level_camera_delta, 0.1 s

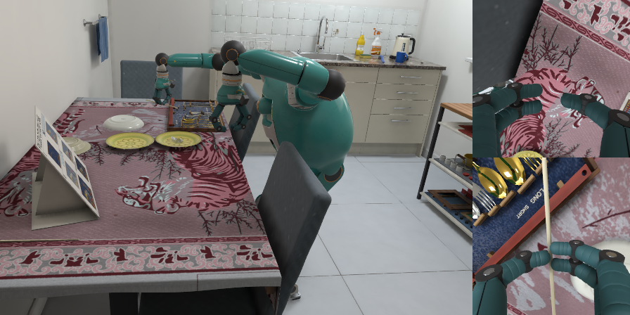R -357 585 2091, 0 100 0, -53 0 -85, 0, tips 0 -10 129, 12 7 130, -12 7 130. L 2 401 1173, 1 100 0, -86 1 -51, 21, tips 0 20 130, 12 -18 130, -12 -18 130. Base. Camera 690, 2 38 92, 100 -6 0

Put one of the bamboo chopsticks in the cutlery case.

R500500499500500500500t500502499i500499499m500499499 L500501499500500500501t500501500i500500500m500500500 B492500461
